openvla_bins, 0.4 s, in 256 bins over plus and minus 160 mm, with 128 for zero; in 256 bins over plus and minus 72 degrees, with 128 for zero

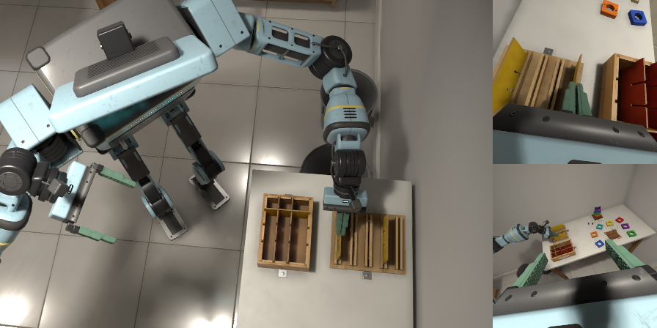R -254 94 1086, 85 39 36, -25 90 -36, 110. L 259 181 1486, -2 88 47, -99 -7 9, 2. Base. Camera 1533, -5 -37 -93

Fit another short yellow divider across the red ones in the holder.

128 128 128 128 128 128 255 127 121 112 128 128 128 0 128 128 128
